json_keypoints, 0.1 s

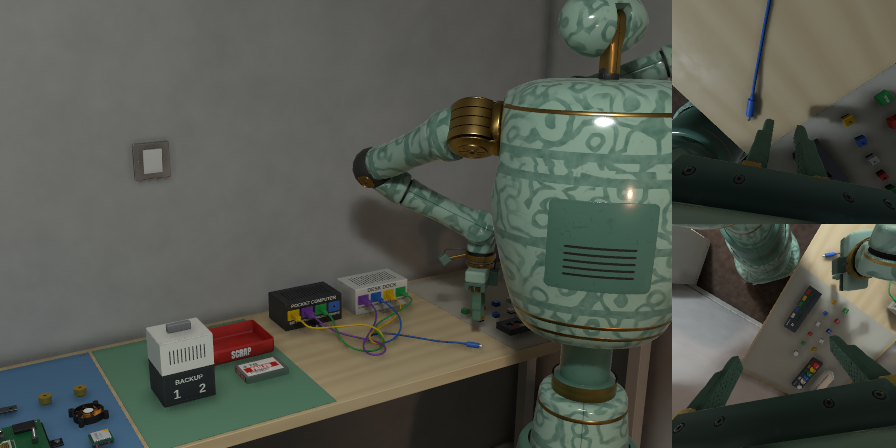R 344 55 366, 0 0 -100, 0 100 0, 110. L 259 240 67, 0 -1 -100, 100 -10 0, 26. Base. Camera -1538 72 812, 92 27 -28, 27 -96 -1
{"right": {"points": [344.3, 55.0, 485.6, 344.3, -10.0, 365.7, 344.4, 120.0, 365.6]}, "left": {"points": [258.3, 240.4, 187.4, 281.7, 237.5, 67.4, 235.4, 242.0, 67.3]}, "base": [0.0, 0.0, 0.000]}

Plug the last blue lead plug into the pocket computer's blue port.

{"right": {"points": [344.1, 55.3, 485.6, 344.1, -9.7, 365.6, 344.1, 120.3, 365.7]}, "left": {"points": [256.4, 236.4, 187.1, 279.9, 233.3, 67.1, 233.6, 237.9, 67.0]}, "base": [0.1, 0.1, 0.000]}
